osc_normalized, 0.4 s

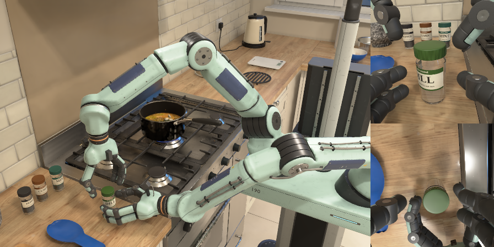R 528 -590 112, 0 0 -100, -98 20 0, 74, tips 0 -49 176, 15 47 178, -15 49 178. L 518 -569 40, 19 -96 -21, -98 -19 0, 72, tips 0 48 177, 15 -46 178, -15 -47 178. Camera 1282 135 911, -76 -43 -49, -49 87 0

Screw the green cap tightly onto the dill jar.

[0.001, 0.006, 0.463, 0.000, 0.000, 0.000, 0.01, 0.000, 0.000, 0.000, 0.000, 0.000, 0.000, 0.000, 0.000, 0.000, -0.081, 0.412, 0.145, 0.000, 0.000, 0.000, 0.02, 0.000, 0.000, 0.000, 0.000, 0.000, 0.000, 0.000, 0.000, 0.000]
